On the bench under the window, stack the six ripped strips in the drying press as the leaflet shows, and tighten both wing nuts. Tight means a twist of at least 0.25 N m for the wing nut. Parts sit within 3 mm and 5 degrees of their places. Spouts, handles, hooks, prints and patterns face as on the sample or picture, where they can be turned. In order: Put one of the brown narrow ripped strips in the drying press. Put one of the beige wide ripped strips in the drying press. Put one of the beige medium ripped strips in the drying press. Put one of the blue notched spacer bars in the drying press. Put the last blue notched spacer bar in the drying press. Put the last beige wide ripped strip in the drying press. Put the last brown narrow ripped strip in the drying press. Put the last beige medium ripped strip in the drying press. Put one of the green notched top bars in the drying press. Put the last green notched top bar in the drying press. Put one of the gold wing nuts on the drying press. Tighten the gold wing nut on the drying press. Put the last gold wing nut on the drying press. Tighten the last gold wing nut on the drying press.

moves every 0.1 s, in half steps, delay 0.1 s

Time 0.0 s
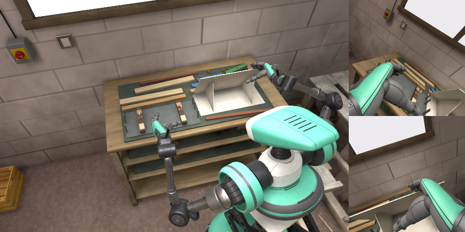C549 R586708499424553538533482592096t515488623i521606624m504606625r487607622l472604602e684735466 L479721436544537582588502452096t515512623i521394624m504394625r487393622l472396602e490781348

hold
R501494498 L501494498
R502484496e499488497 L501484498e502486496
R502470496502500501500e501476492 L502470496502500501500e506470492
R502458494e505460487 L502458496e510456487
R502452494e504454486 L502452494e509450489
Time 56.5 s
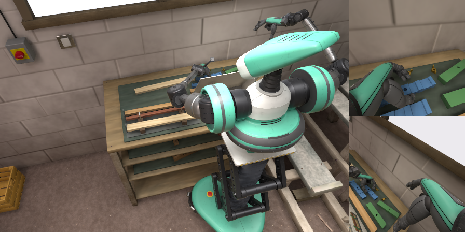C549 R616696567470595509443475578096t515488623i524605624m506606625r490540566l479539560e687697483 L544772576556582516527501404041t515481624i524425625m507425625r490459566l479461559e492715468

hold
L494500498501498498500
L487502498
L487510498500496500500e494498498
L491518498
L496518499
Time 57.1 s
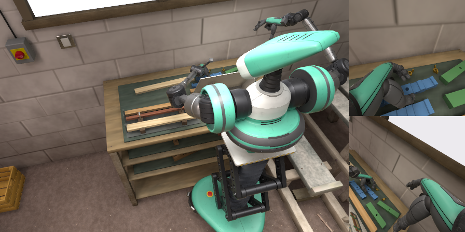C549 R616696567470595509443475578096t515488623i524605624m506606625r490540566l479539560e687697483 L543773576556581517528501404041t515481624i524425625m507425625r490459566l479461559e491715467

L500514500
L500508500
hold
hold
Lt500497500i500503500m500503500
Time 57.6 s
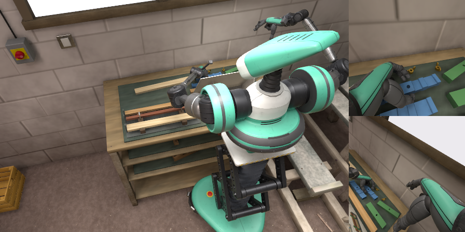C549 R616696567470595509443475578096t515488623i524605624m506606625r490540566l479539560e687697483 L542776576556581517529501404041t515481624i524425625m507425625r490459566l479461559e492716467

Lt500492500i500509500m500508500
Lt500488500i500512500m500512500
Lt500489500i500506500m500511500
Lt500501500i500501500m500505500
Lt501493498i499505498m499502498r500500499
Lt502480494i498511497m499508496r500500497l500499498
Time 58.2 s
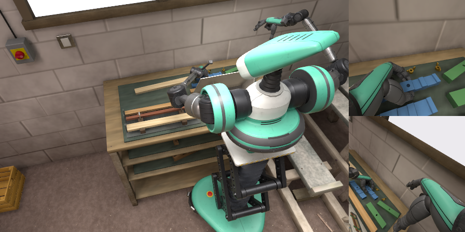C549 R616696567470595509443475578096t515488623i524605624m506606625r490540566l479539560e687697483 L542776576556581517529501404026t515475625i524433626m507434626r490459566l479461559e492716467

Lt503467488i498516495m499513494l501500497
Lt504466487i498517495m499515494r500500497
Li497518494m499516494r500500497l501500498
Lm499516493l500500498
Lt504467487r500500497l500500498
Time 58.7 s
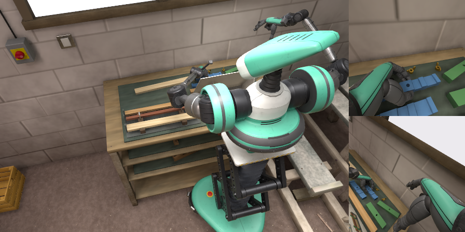C549 R616696567470595509443475578096t515488623i524605624m506606625r490540566l479539560e687697483 L542776576556581517529501404023t515473624i524435626m506434625r490460563l479461557e492716467

Lt504468487r500500497l500500498
hold
L500496500t504470488i498517494m499514494r500499497l500499498
L500492500
L500482500t503470489l500499498
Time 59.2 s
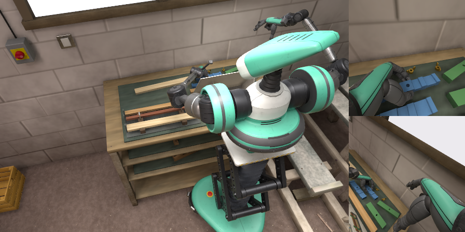C549 R616696567470595509443475578096t515488623i524605624m506606625r490540566l479539560e687697483 L542776576556581517529501404023t515473624i523435625m506435625r491459558l479460553e492716467

L498472499m500514494r499499498
L492464494498496499500i499517495l500499499
L482460487498490499500r499499499l500499499
L467460478498482499500
L452462467497474498500t503471489i497516494r500499499
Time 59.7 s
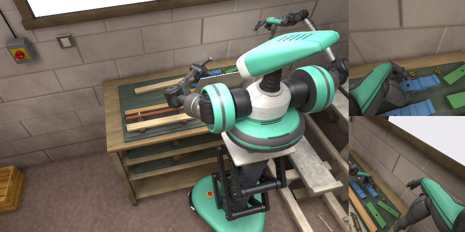C549 R616696567470595509443475578096t515488623i524605624m506606625r490540566l479539560e687697483 L540768574555581519533500406023t514473624i525435626m506434625r490458556l478459551e488714466

L440466460495468496500t503472490i497515495m500513495
L437468458495464496500
L433470456497464498500t504473491i498514495e453494455
L433470456497464498500
L433472456494464498500
